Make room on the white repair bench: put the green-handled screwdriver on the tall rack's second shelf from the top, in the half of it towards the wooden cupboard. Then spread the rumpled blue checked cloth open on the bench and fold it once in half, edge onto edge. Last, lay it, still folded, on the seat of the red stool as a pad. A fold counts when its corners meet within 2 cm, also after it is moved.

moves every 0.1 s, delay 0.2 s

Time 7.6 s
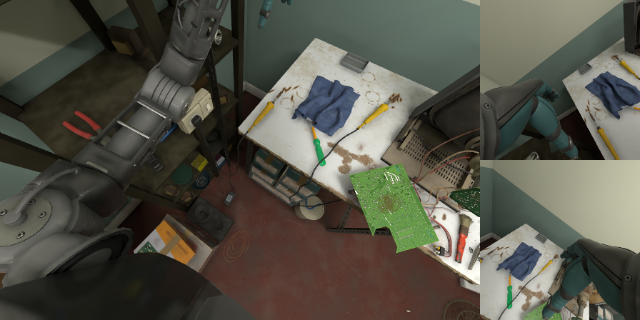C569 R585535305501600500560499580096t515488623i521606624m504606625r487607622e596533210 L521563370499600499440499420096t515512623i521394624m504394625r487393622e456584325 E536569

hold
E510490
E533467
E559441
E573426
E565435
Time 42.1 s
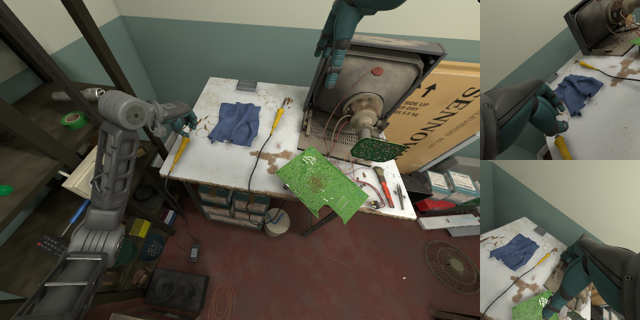C555 R540541335492600499515502599096t515488623i521606624m504606625r487607622e597538256 L457606356509599515449517416020t515471624i521436625m504436626r488435622e408622270 E508555

R476515505495501523500e506513502
R473514504494502527500e506515503
R471512504492503530500e507519503
R470510504490504534500e508522503
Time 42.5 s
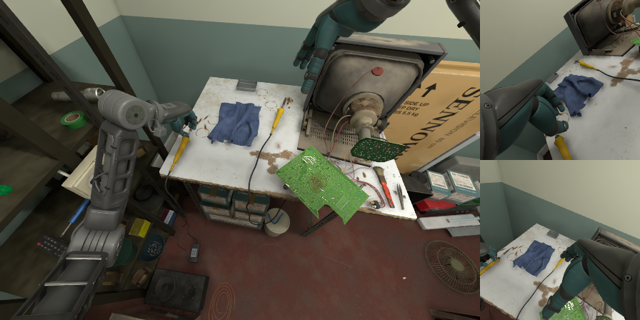C555 R529547337462592494514512598096t515488623i521606624m504606625r487607622e599543257 L457606356509599515449517416020t515471624i521436625m504436626r488435622e408622270 E508555

R470506505487506538500e509522501
R473501506484508542500e510523500
R478496508480511544500e510524499
R485491511476513547500e510527499
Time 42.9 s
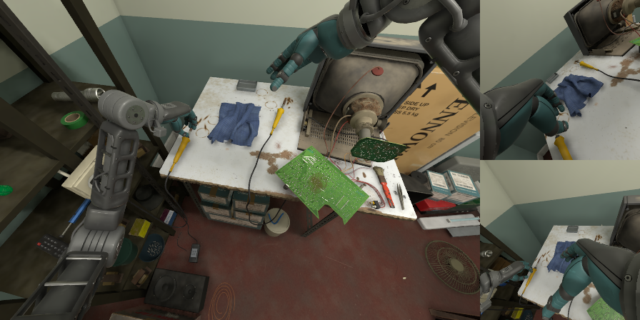C555 R515548338420559486509535593096t515488623i521606624m504606625r487607622e602552257 L457606356509599515449517416020t515471624i521436625m504436626r488435622e408622270 E508555

R492487516473514549500e509528499
R501484520470515550500e510528496
R506480521468515551500e508525496
R509477520466514551500e506523497
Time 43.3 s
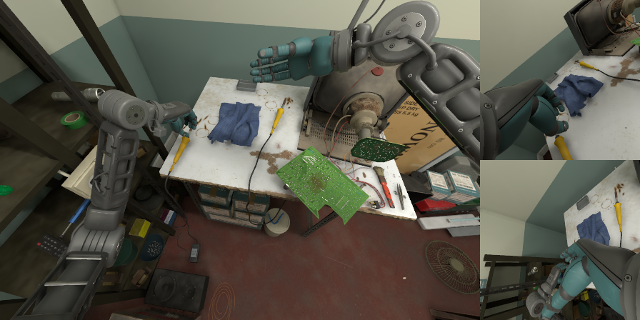C555 R511539346402481499485569570096t515488623i521606624m504606625r487607622e606563257 L457606356509599515449517416020t515471624i521436625m504436626r488435622e408622270 E508555

R506472514465511551500
R501468506464506551500
R497469500464502550500
R498472497463499550500
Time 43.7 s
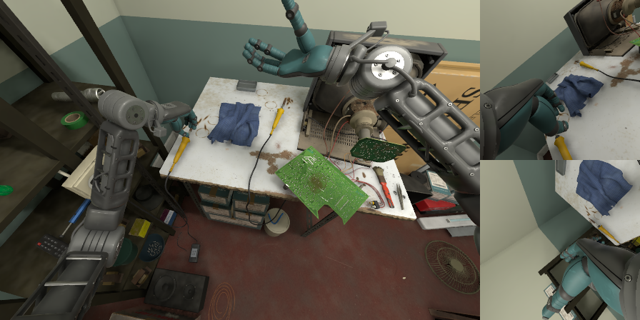C555 R514525352440428534439569538096t515488623i521606624m504606625r487607622e608571256 L457606356509599515449517416020t515471624i521436625m504436626r488435622e408622270 E508555

R504481500461498551500
R512495508459498551500
R519509515459499551500e496514502
R522523518458501550500e496513502
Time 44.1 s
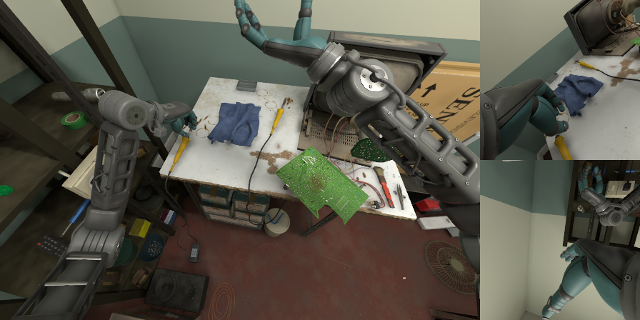C555 R517519354487429570405529512096t515488623i521606624m504606625r487607622e606576257 L457606356509599515449517416020t515471624i521436625m504436626r488435622e408622270 E508555

R522534518458502549500e495515502
R519545515458503546500e495516501
R515551510460504544500e495515501
R512555504461506541500e496514500
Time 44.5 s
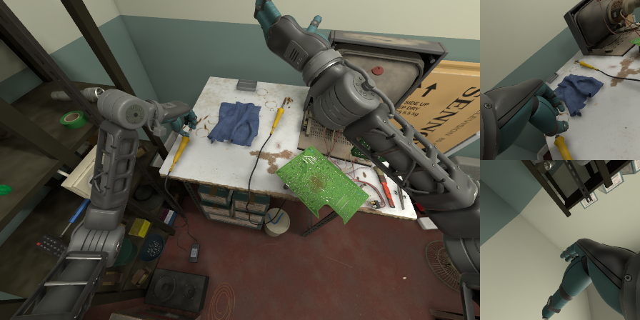C555 R528534362521485597407467515096t515488623i521606624m504606625r487607622e604581258 L457606356509599515449517416020t515471624i521436625m504436626r488435622e408622270 E508555

R510558499462508538500e496514500
R510559496464510534500e497513499
R511560494465511530500e498513498
R513558491466512525500e498511498
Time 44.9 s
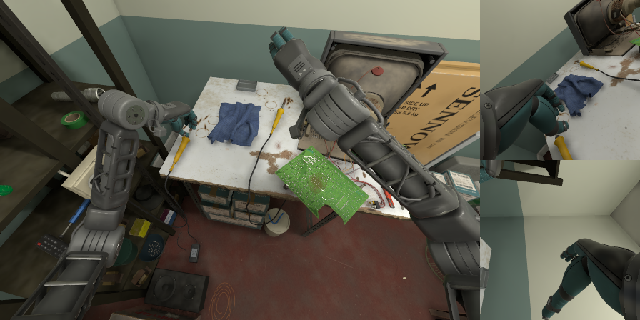C555 R532560362521548585439439550096t515488623i521606624m504606625r487607622e603587258 L457606356509599515449517416020t515471624i521436625m504436626r488435622e408622270 E508555

R514556488468512521500e499511497
R513553486470512517500e500510497
R512548485473511514500
R510541484476510512500
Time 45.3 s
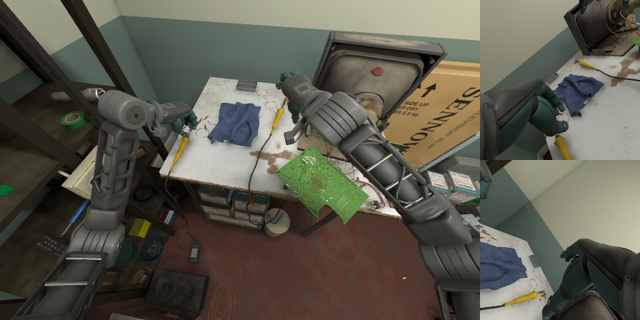C555 R537585357510585551468454583096t515488623i521606624m504606625r487607622e602592256 L457606356509599515449517416020t515471624i521436625m504436626r488435622e408622270 E508555

R509534485479508509500
R507526486483507507500
R505520489487505505500
R503513492491503503500
